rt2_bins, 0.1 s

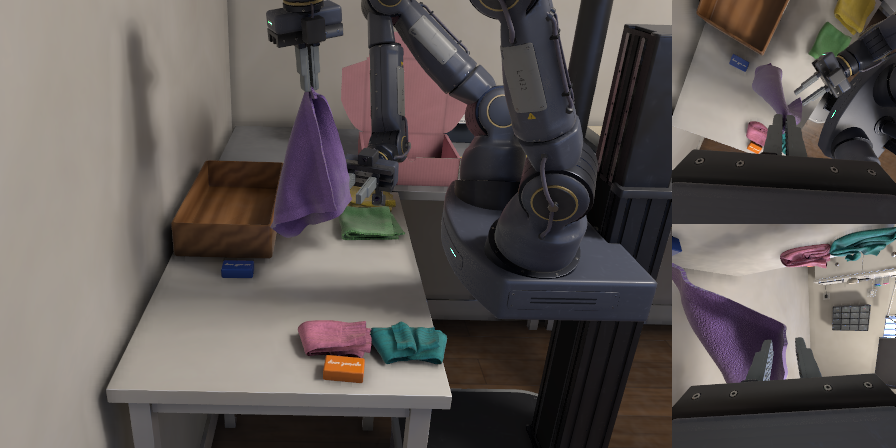R 382 53 937, 39 91 -13, -92 40 0, 28. L 460 85 1149, -9 -15 -99, -90 -40 14, 4. Base. Camera 440 1113 1371, -3 -91 -42, -100 2 3

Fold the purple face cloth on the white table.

0 129 132 127 129 129 126 190 128 128 128 128 128 128 241 128 128 128
